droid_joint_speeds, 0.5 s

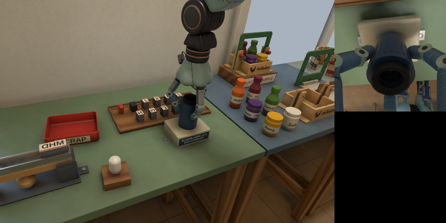R joints -33 39 95 -6 40 143, 437 295 95, 1 1 -100, -28 -96 -1, 48, tips 0 -32 146, 28 19 146, -26 14 146. Torso joints 282. Base. Camera -115 437 453, 83 -12 -55, -10 -99 6

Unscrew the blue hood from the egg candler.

[0.01, 0.00, -0.01, 0.01, 0.01, -1.96, 0.77, 0.000, 0.000, 0.000, 0.002, 0.000, 0.000, 0.001, 0.002, 0.001, 0.000, 0.000, 0.000, 0.000]
